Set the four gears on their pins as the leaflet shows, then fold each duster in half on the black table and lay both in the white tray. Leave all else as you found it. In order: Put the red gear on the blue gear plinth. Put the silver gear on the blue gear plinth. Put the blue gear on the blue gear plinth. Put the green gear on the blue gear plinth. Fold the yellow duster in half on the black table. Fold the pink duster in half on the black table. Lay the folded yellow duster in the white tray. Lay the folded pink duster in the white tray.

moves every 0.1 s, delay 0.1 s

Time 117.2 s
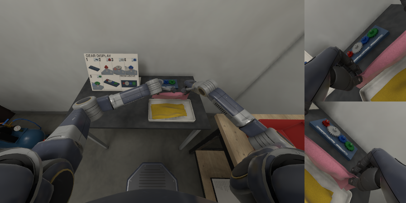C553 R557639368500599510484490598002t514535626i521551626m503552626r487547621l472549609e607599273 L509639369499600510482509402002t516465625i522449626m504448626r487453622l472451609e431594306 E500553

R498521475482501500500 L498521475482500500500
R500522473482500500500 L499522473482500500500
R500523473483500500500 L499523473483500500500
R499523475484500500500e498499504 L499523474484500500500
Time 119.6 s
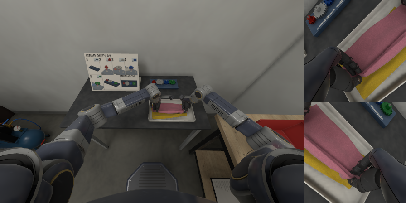C553 R557658346499595468484532593014t515532625i521560627m504562626r487564623l471564610e606600273 L508658347500594467482468407016t515469624i521438626m504438625r487440622l471436611e433602302 E500553

R499500489t500493500i500508498r501506499l502507499 L499501489501500500500t500506500i500494499r501493499
R499498489502500500500t500498500m500504500 L499499489503500500500
R499496490505500500500r500504500 L499496490504500500500
R499491491507500500500 L499490491506500500500
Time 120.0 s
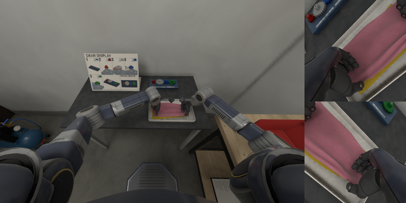C553 R557658342499595470484530594034t515522624i521571625m504571625r488571622l473574609e608602268 L508658343500595470482471406034t515478624i521429625m504429625r488429622l472427610e431603300 E500553

R499485492507500500500e506499487 L499485492508500500500
R499480490509500500500e507498484 L499481489509500500500
R500477486511500499500 L499477486510500500500
R499475479512500500500 L499474480512500500500
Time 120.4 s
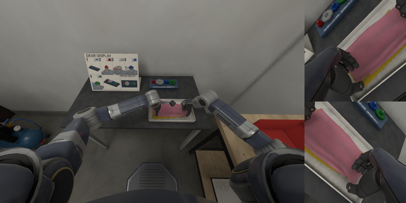C553 R557651339499599483484517597034t515522624i521571625m504572625r488572622l473574609e611603259 L508651339500598482482483403034t515478625i521429625m504429625r488428622l472427610e427603299 E500553

R499474474512500500500 L499474474513501500500e493499498
R499477475511500500500 L499478474511500500500e495498500
R499483479509500500500 L499483479509500500500
R499491488 L499490489
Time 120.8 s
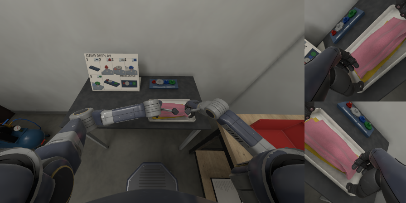C553 R557641330499600501484499599034t515522624i521571625m504572625r488572622l473574609e612605243 L508641330500600501482501402034t515478625i521429625m504429625r488428622l472427610e425603299 E500553

R499497496501500499500 L499497497501500500500
hold
hold
hold
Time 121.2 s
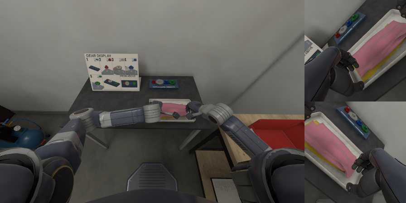C553 R557640328500600503484497599034t515522624i521571625m504572625r488572622l473574609e612605242 L508640329500600503482503402034t515478625i521429625m504429625r488428622l472427610e425603298 E500553

hold
R499499498 L500499497
hold
hold
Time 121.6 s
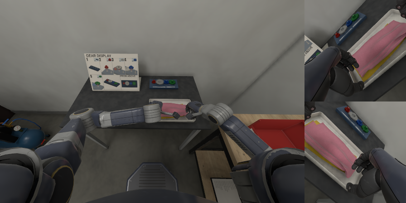C553 R557640328500600503484497599034t515522624i521571625m504572625r488572622l473574609e612605242 L508640328500600503482503402034t515478625i521429625m504429625r488428622l472427610e425604298 E500553

L499500499
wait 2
L500502512501500500500t500508500i500492500m500492500r500492500l500491500
L500504526t500509500i500491500m500491500r500491500
L499506536502500500500l500493499e500493505
